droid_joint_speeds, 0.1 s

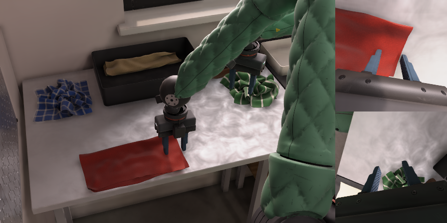R joints 117 8 -105 99 -65 77 -63, 650 203 144, 0 -1 -100, 55 84 0, 50. L joints 143 -14 147 132 53 36 -57, 531 418 18, -5 1 -100, 21 -98 -2, 44. Torso joints 550. Camera -356 519 943, 75 -7 -66, -9 -100 0

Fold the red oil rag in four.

[0.01, 0.00, 0.01, 0.00, 0.01, 0.01, 0.00, 0.55, 0.00, 0.00, -0.01, 0.00, 0.00, 0.01, -0.01, 0.60, -0.006]
